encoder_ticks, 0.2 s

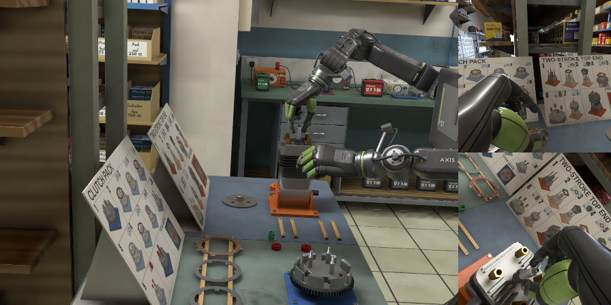R joints 114 23 -106 97 81 -60 57, 529 -6 246, 0 -1 -100, 92 38 0, 10, tips 15 29 124, 15 65 126, 6 43 70, -10 40 62, -21 39 57. L joints 57 83 -68 110 48 -3 73, 539 304 216, 46 -63 -63, -86 -15 -48, 15, tips 15 -26 124, 15 -68 125, 6 -43 74, -10 -40 66, -21 -39 60. Torso joints 457. Base. Camera 733 1591 611, 0 -96 -27, -100 -1 5
3349,2310,847,3149,2966,1371,2697,10,15,29,124,15,65,126,6,43,70,-10,40,62,-21,39,57,2694,2990,1274,3296,2596,2008,2881,15,15,-26,124,15,-68,125,6,-43,74,-10,-40,66,-21,-39,60,457,0,0,2048

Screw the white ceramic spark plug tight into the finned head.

3292,2352,902,3105,3092,1441,2334,9,15,29,124,16,65,125,6,43,72,-10,40,65,-21,39,59,2690,2990,1275,3294,2594,2011,2882,15,15,-25,125,15,-69,125,6,-43,74,-10,-40,66,-21,-39,59,458,0,0,2048
